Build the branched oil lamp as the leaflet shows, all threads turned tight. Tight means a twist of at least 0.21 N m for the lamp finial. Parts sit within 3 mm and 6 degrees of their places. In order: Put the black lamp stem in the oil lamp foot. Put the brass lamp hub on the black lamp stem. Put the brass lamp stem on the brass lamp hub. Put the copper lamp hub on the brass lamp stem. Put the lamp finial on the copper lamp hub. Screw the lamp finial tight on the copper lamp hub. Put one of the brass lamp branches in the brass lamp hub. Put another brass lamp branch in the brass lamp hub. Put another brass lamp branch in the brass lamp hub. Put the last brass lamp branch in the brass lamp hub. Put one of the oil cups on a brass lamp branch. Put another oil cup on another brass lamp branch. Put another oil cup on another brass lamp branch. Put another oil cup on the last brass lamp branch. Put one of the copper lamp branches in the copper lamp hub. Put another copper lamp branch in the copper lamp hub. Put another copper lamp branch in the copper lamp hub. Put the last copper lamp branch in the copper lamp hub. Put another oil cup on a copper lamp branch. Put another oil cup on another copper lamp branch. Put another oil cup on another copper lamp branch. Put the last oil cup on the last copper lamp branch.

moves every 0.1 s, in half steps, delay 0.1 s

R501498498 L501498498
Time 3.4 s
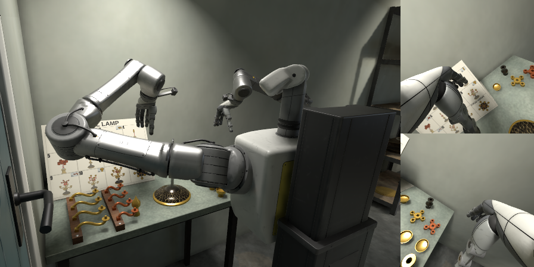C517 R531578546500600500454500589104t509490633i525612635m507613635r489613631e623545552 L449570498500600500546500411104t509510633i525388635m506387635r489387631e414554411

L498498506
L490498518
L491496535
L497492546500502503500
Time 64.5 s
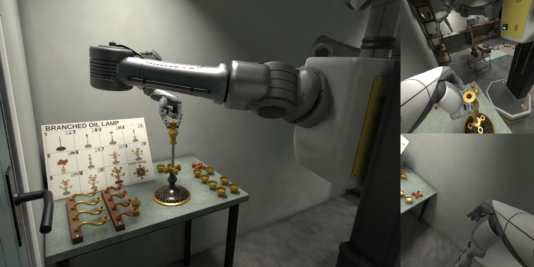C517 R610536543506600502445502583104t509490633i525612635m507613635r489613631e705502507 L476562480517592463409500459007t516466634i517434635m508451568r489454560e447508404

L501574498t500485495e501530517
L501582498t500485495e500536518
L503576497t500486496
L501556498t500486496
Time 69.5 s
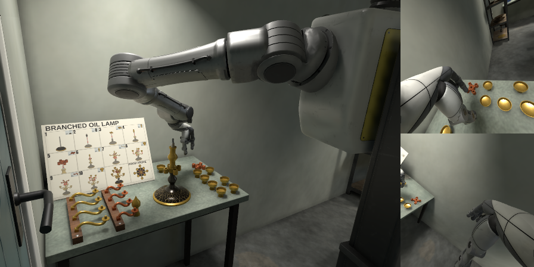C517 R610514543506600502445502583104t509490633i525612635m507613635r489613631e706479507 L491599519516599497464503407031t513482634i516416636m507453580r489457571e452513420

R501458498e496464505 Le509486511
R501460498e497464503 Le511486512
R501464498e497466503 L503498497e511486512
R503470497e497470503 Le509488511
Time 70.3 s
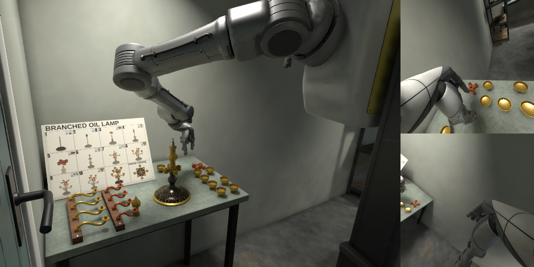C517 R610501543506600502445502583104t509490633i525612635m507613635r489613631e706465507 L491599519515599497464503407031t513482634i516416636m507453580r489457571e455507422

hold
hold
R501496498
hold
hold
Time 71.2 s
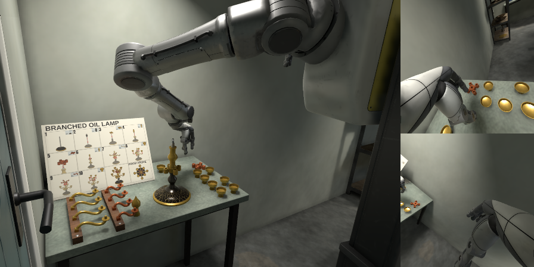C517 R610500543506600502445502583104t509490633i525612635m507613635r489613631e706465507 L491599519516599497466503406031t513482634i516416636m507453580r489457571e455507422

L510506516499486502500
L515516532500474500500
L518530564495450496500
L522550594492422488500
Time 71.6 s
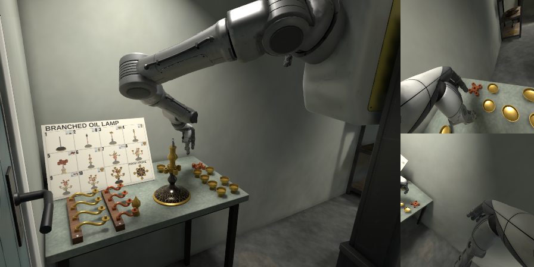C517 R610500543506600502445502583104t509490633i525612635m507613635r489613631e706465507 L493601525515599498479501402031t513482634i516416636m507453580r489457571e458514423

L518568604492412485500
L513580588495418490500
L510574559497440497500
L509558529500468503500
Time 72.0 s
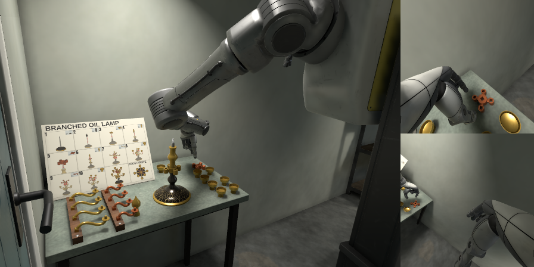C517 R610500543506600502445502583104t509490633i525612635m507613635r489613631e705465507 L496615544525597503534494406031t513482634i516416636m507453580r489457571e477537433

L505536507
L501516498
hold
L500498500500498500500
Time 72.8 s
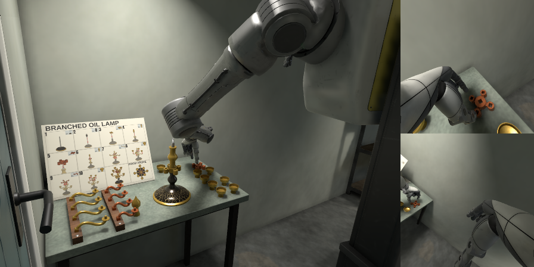C517 R610500543506600502445502583104t509490633i525612635m507613635r489613631e706465507 L497622547523597505543494410031t513482634i516417636m507453580r489457571e487544437

L526540507i500506500
L527538508503498500500t501496500i500506500
L522526506t501497500i500506500
L511516502t501497500i500506500
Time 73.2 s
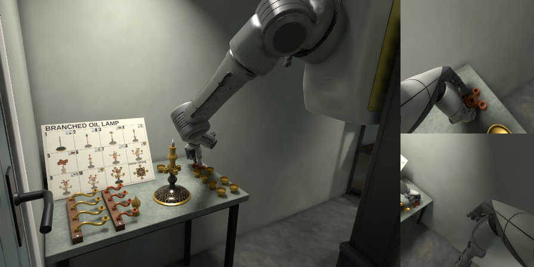C517 R610500543506600502445502583104t509490633i525612635m507613635r489613631e706465507 L503630549523597506543495410022t514477634i516424636m507453580r489457571e495548440

L503506500500500500500t500502500i500506500
L501500498i500506500
Li500506500
Lt500495500i500505499
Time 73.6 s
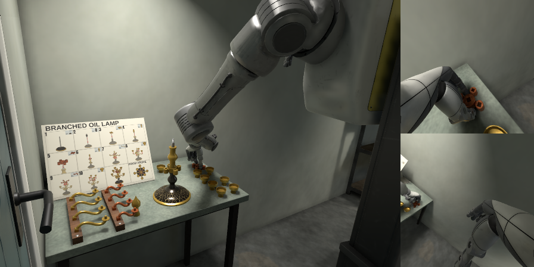C517 R610500543506600502445502583104t509490633i525612635m507613635r489613631e706465507 L503631549523597506543495410021t514478634i516429636m507453580r489457571e496548441

Lt501487498i501510497m500500497r500500498
Lt502481496i503515494m500500496r500500497
Lt501480495i503518493r500500497
Lt502479495i503519493m500500497r500500497
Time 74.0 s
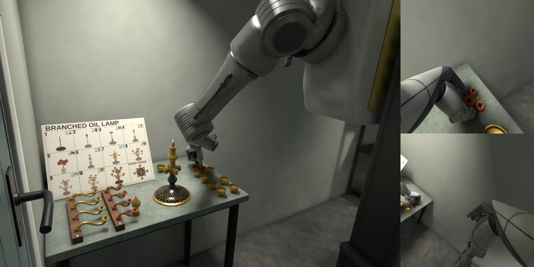C517 R610500543506600502445502583104t509490633i525612635m507613635r489613631e706465507 L503632549523597506543495410016t514475634i517432635m507453577r489457569e496548441

L501494498t502480495m500500497r500500497
L500490497t502480495m500500497r500500497
L500484497t501479495m500500497r500499497e492490506
L500476497t501479495m500500497r500499497
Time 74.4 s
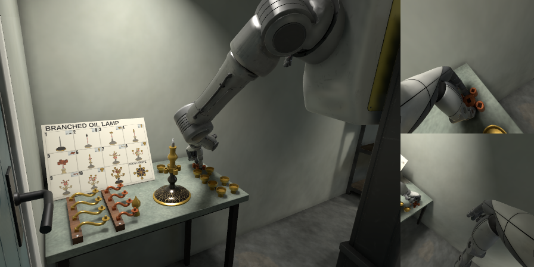C517 R610500543506600502445502583104t509490633i525612635m507613635r489613631e706465507 L503631549523597506543495410016t514475634i517432635m507453574r489457565e496548441

L500478497t501479495m500500497r500499497
Lt501480495m500500497r500499497
L500494497t501480495m500499497
Lt501480495r500499499
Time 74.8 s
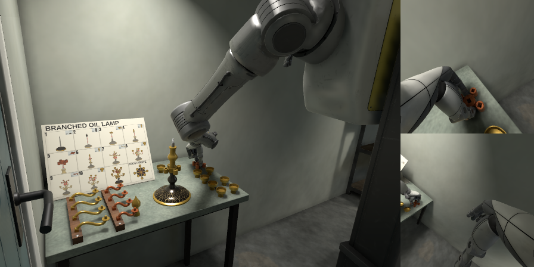C517 R610500543506600502445502583104t509490633i525612635m507613635r489613631e706465507 L503628549523597506543495410016t514474634i517432635m507453570r489455561e494547440

Lt501480495r500498499
L501482496500504500500t501480495m500499499
L505462494500510500500t501480495
L510434482500522500500t501480495
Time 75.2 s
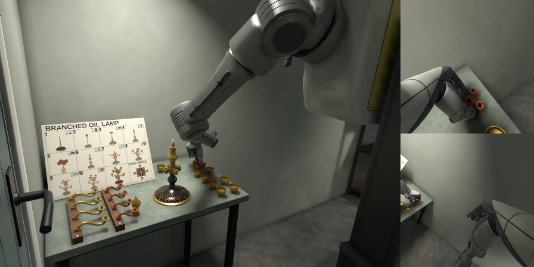C517 R610500543506600502445502583104t509490633i525612635m507613635r489613631e706465507 L504625549523597505540495409016t514474634i517432635m507451568r489453560e491546439

L516412466500538500500t501480495
L513394445502554501500t501480495e396416473
L505384427502566501500t501480495
L490386414500568500500t501480495
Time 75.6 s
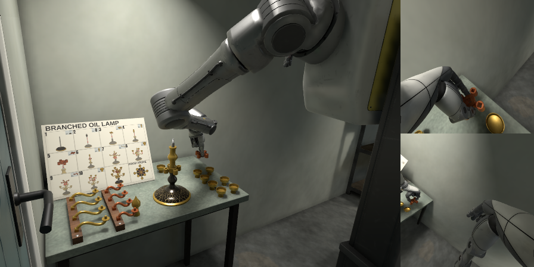C517 R610500543506600502445502583104t509490633i525612635m507613635r489613631e706465507 L506609542522597500514497401017t514474634i517432635m507451568r489453560e478537435

L477394411500568497500t501480495
L464406413498562496500t501480495
L455420421497554495500t501480495
L448428423494550495500t501479495
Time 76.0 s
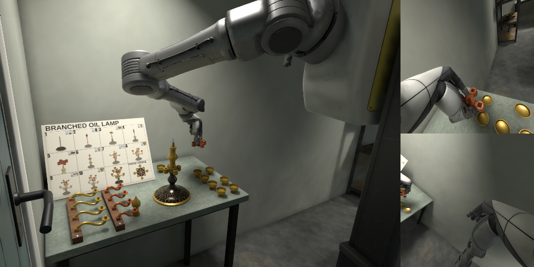C517 R610500543506600502445502583104t509490633i525612635m507613635r489613631e706465507 L501589524520598491470497405017t514474634i517432635m507451568r489453560e458511427

L439428420494550495500t501479495
L431428415491552495500t501480495
L420428412490554494500t501480495
L418436415490554494500t501480495
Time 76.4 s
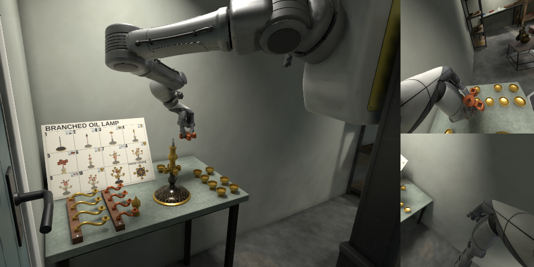C517 R610500543506600502445502583104t509490633i525612635m507613635r489613631e706465507 L486575505517596479435495424016t514474634i516432635m507451568r489453560e450494416

L420446422491550495500t501480495
L435462435493540496500t501480495
L454478449494530498500t500480495
L475490468496520499500t500480495i503518494
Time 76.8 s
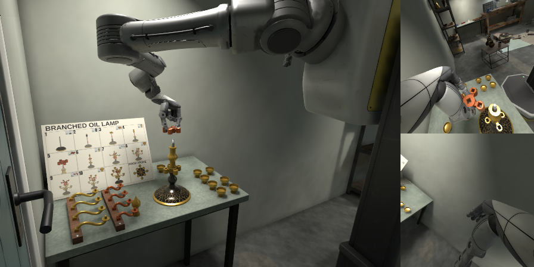C517 R609500543506600502445502583104t509490633i525612635m507613635r489613631e706465507 L473567493513595472417495444016t514474634i516432635m507451568r489453560e449491413

L490494484t500479495
Lt500480495
Lt500480495i503519494
Lt500480495
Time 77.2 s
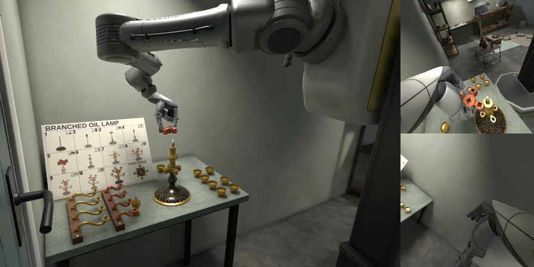C517 R609500543506600502445502583104t509490633i525612635m507613635r489613631e706465507 L470567490511595470414494449016t515474634i516432635m507451568r489453560e449491412

L510496485503500503500t500480495
L523498462505502504500t500480494
L530498447506502505500t500480494e490478457
L531498450505502504500t500480494e492476461
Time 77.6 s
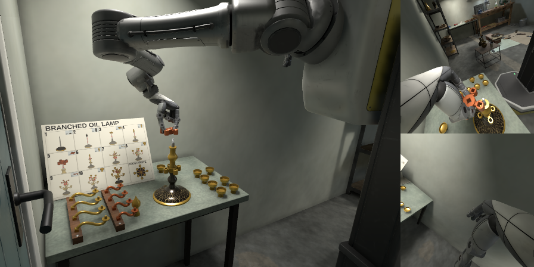C517 R609500543506600502445502583104t509490633i525612635m507613635r489613631e706465507 L474567484509596472414493450016t515474634i516431635m507451568r489453560e447488406

L523500464503502503500t500481495
L516506479t500481495
L507508492500500500500t500481495
L503512497t500481495
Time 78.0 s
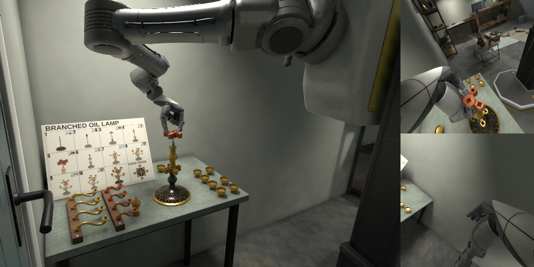C517 R610500543506600502445502583104t509490633i525612635m507613635r489613631e705465507 L477568479507596473413493450016t515473634i516431635m507451568r489453560e446486402

L503518497t500481495
L503524497t500481495
L503524497t500481495
L501514498t499481495
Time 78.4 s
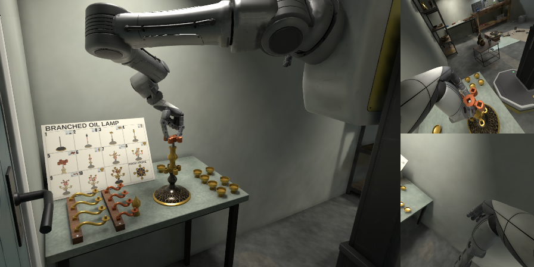C517 R609500543506600502445502583104t509490633i525612635m507613635r489613631e705465507 L477573479507596473413493450016t515473634i516431635m507451568r489453560e447488402

L501504498t499481495
Lt499481495
Lt499481495
Lt499481495
Lt499481495
L501502498t499481495
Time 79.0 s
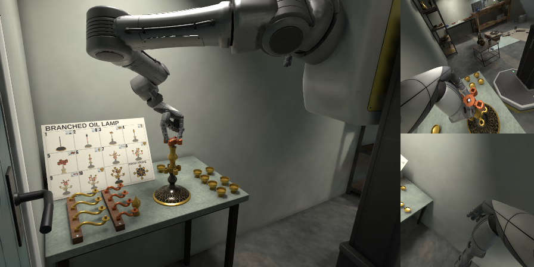C517 R610500543506600502445502583104t509490633i525612635m507613635r489613631e705465507 L477574479507596473413493450016t515473634i516431636m507451568r489453560e447490403

L501510498t499481495
L501514498t499481495
L501512498t499481495
L501508498t499481495
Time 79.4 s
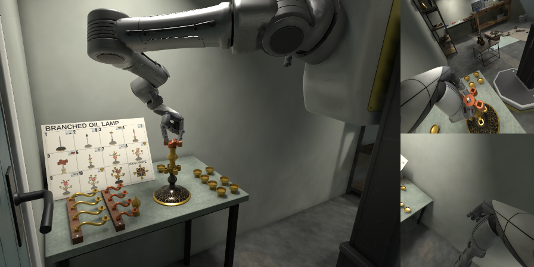C517 R610500543506600502445502583104t509490633i525612635m507613635r489613631e705465507 L477577479508596473413493450016t515473634i516431636m507451568r489453560e447491403

Lt499481495i504520493
Lt499481495
Lt498481495
Lt498481495i502520493
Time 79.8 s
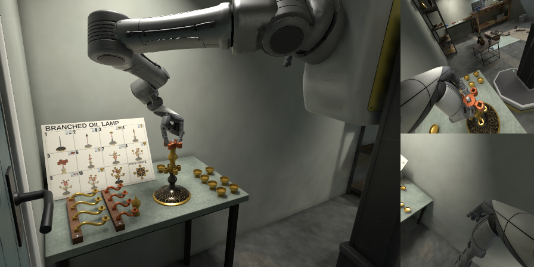C517 R610500543506600502445502583104t509490633i525612635m507613635r489613631e705465507 L477578479507596473414493450016t515474634i518432636m507451568r489453560e447492403

Lt499482495i502519493
Lt499491498i501509497
Lt500499500i501500500
L500486497t500501500i501499500
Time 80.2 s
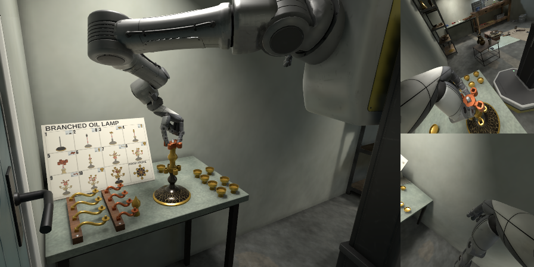C517 R610500543506600502445502583104t509490633i525612635m507613635r489613631e705465507 L477578479507596473414493450017t514474634i518431635m507451568r489453560e447492403

L498468493
L492450482502500501500t500501500i500500499
L484442470t500502500i500500499
L470450452509502502500t499505500i499493500m500501504r500502504
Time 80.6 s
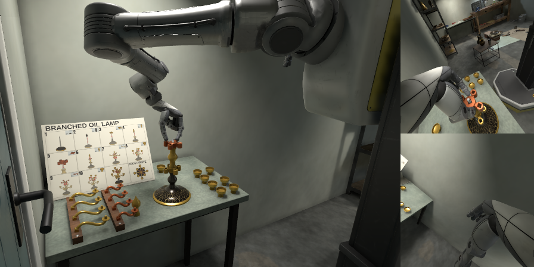C517 R609500543506600502445502583104t509490633i525612635m507613635r489613631e705465507 L475571477507596474414493450018t514475634i518430635m507451568r489453560e446488401

L455472436517504502500t499508500i499489501m500502507r500501505
L443512429519506503500i499490500m500501509r500501506e499466441
L433554428513506506500t500503500i499494500m500501508r500501506
L435588438502506510500m500500505r500501505
